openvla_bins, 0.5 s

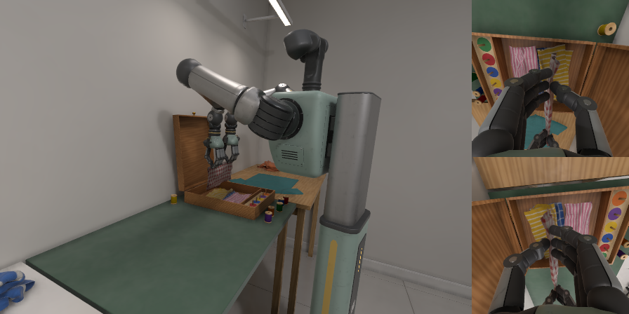R -39 17 1295, -6 99 16, 89 12 -43, 0, tips 0 -9 144, 23 7 146, 0 8 145, -23 7 146. L -111 39 1146, -4 99 16, -89 -11 44, 0, tips 0 8 144, 23 -6 146, 0 -9 146, -23 -7 146. Base. Camera 437, 5 -99 -16

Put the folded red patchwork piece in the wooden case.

121 155 135 128 128 128 0 128 128 128 128 128 128 128 128 128 128 128 128 122 155 135 128 128 128 0 128 128 128 128 128 128 128 128 128 128 128 128 128 128 128
